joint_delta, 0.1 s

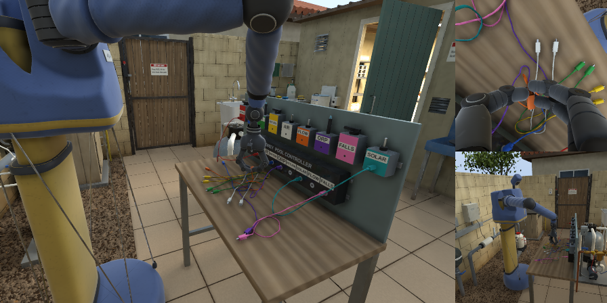R joints 96 38 -123 108 -60 -4 16, 695 -217 126, 0 2 -100, -78 63 1, 2, tips 0 -15 158, 15 4 160, -15 15 161. Torso joints 869. Base. Camera 278 -1075 550, 32 89 -33, 94 -33 2

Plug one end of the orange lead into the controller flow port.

R505542501473492509541498t500515491i500489493m500484492 T497 B500500500
